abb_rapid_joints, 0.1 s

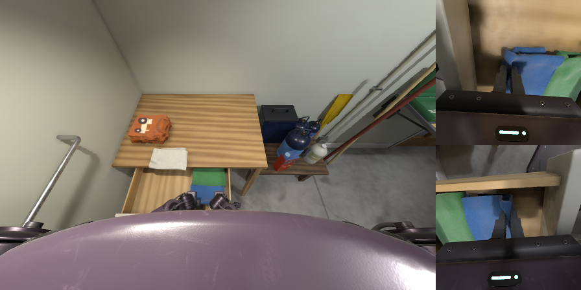R joints -4 12 -60 77 14 -59 -42, 278 -6 368, 19 -1 -98, -98 0 -19, 8. L joints -5 32 -55 88 -6 -53 -25, 277 133 367, 19 0 -98, 98 0 19, 7. Torso joints 938. Base. Head 0 58. Camera 122 1 1235, 53 0 -85, 0 -100 0
T_ROB_R: MoveAbsJ [-3.9,11.5,-60.0,77.0,14.4,-59.1,-41.7], vmax, fine, tool0;
T_ROB_R: g_MoveTo 7.6;
T_ROB_L: MoveAbsJ [-5.5,31.9,-55.0,88.1,-5.9,-52.5,-24.8], vmax, fine, tool0;
T_ROB_L: g_MoveTo 6.7;
Set_torso [938.4];
Set_base [0.0,0.0,0.0];
Set_head [0.0,58.0];

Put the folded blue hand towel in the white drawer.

T_ROB_R: MoveAbsJ [-4.8,9.7,-56.0,75.2,9.9,-60.3,-41.9], vmax, fine, tool0;
T_ROB_R: g_MoveTo 0.3;
T_ROB_L: MoveAbsJ [-6.0,29.8,-51.3,85.8,-12.1,-53.4,-23.6], vmax, fine, tool0;
T_ROB_L: g_MoveTo 0.3;
Set_base [0.0,-0.1,0.0];
